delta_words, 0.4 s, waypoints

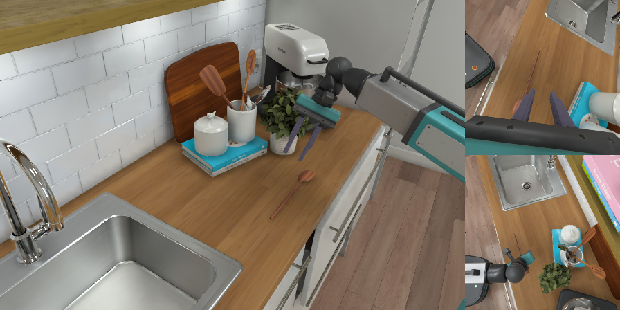R 202 575 902, -38 90 -20, -87 -28 41, 40. Camera 692, 1 55 84, 100 -3 0

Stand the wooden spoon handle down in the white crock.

R right 28 down 49 near 10 tipnear 17 cw 7 tipright 9
